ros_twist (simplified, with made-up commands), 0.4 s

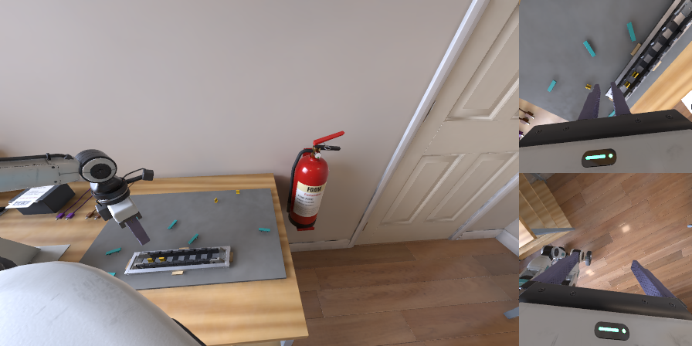R 341 -378 294, 0 0 -100, 0 -100 0, 128. L 238 520 71, 0 -1 -100, -21 -98 1, 26. Base. Head 31 37. Camera 144 45 559, 68 42 -60, 52 -85 0

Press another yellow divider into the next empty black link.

right_twist: {linear: {x: 0.000, y: 0.000, z: 0.000}, angular: {x: 0.00, y: 0.00, z: 0.00}}
right_gripper: {position: 0.128}
left_twist: {linear: {x: 0.009, y: 0.105, z: -0.010}, angular: {x: 0.01, y: 0.00, z: -1.04}}
left_gripper: {position: 0.026}
cmd_vel: {linear: {x: 0.000, y: 0.000}, angular: {z: 0.000}}
head: {pan: 0.00, tilt: 0.00}
